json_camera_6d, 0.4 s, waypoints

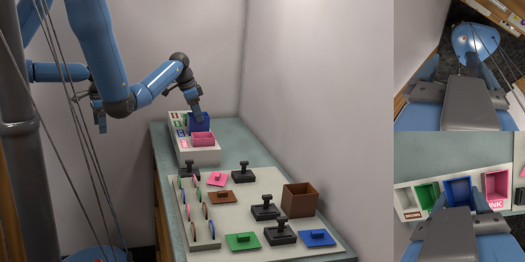R 5 -61 1342, 31 85 43, 19 39 -90, 59. L -400 -21 1423, -2 92 40, 44 36 -82, 94. Base. Camera 617, 2 -92 -40
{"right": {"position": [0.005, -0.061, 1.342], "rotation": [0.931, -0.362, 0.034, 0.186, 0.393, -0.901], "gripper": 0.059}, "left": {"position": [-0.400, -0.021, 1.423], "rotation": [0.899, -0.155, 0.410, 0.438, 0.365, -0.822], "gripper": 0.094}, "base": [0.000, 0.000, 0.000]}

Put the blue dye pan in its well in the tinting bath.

{"right": {"position": [0.004, -0.058, 1.342], "rotation": [0.931, -0.362, 0.034, 0.186, 0.393, -0.901], "gripper": 0.049}, "left": {"position": [-0.400, -0.021, 1.423], "rotation": [0.899, -0.155, 0.410, 0.438, 0.365, -0.822], "gripper": 0.094}, "base": [0.000, 0.000, 0.000]}
